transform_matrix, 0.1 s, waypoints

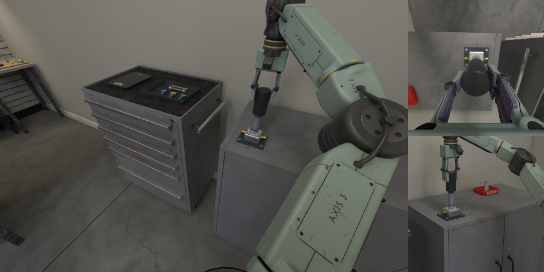R 807 1 199, 0 -1 -100, 15 99 0, 46. Camera 237 27 459, 73 24 -64, 31 -95 0
matrix: -0.989 0.147 0.003 0.807 0.147 0.989 -0.005 0.001 -0.004 -0.005 -1.000 0.199; gripper: 0.046

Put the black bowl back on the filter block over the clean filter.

matrix: -1.000 -0.022 0.005 0.806 -0.022 1.000 0.000 0.001 -0.005 0.000 -1.000 0.171; gripper: 0.037
